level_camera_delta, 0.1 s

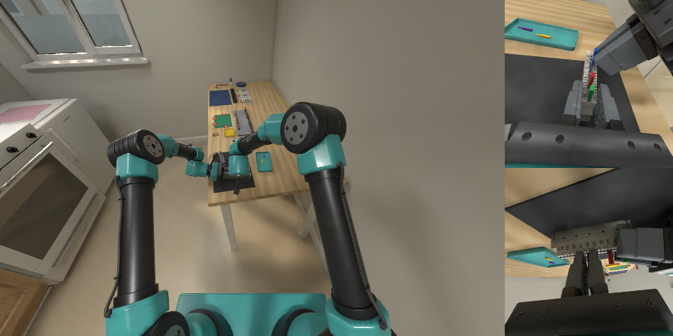R -62 636 604, -4 81 59, -100 0 -6, 6. L -117 663 621, 96 26 6, 6 0 -100, 20. Camera 704, 0 71 71, 100 0 0

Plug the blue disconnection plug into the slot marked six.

R500502500500500500494 L500502500500500500480
